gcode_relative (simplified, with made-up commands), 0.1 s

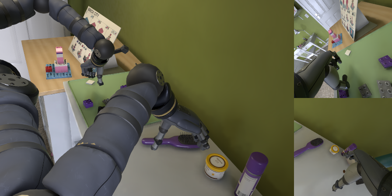R 370 -450 1051, 0 0 -100, 88 -48 0, 96, tips 15 -12 123, 21 106 124, 4 106 125, -13 107 122, -28 104 102. L 500 92 925, 0 1 -100, -13 -99 -1, 26, tips 16 -19 107, 16 -76 107, 6 -44 75, -10 -40 66, -21 -39 59. Base. Camera -37 -701 1492, 62 56 -56, 71 -70 9

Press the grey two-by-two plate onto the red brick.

T2 G91 G1 X0.6 Y-19.1 Z-8.5 A0.0 B0.0 C0.7 S26.4
